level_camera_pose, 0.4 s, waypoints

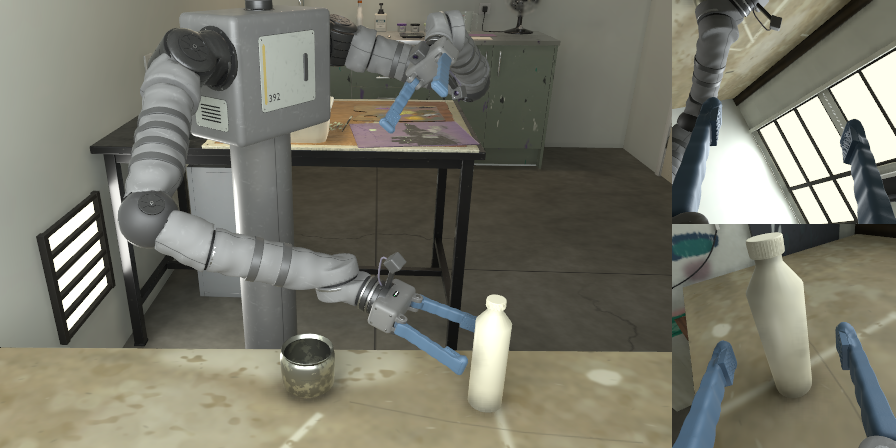R 214 574 823, 86 26 -44, -45 0 -89, 105. L 138 241 1076, -34 43 -84, 58 -60 -55, 124. Camera 681, 0 40 92, 100 0 0
R554644456586526456455500411105 L534560519466543416558440445124

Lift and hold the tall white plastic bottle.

R562648452586526456455500411065
